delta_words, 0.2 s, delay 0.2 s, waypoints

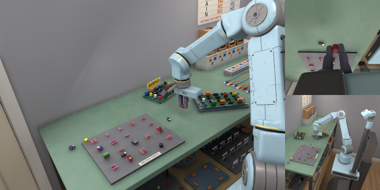R 127 491 815, 0 100 0, 75 0 -66, 12. Base. Camera 577, -4 47 88, 100 8 0

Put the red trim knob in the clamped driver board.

R right 110 down 16 away 81 tipaway 1 ccw 1 close 12 B500501500
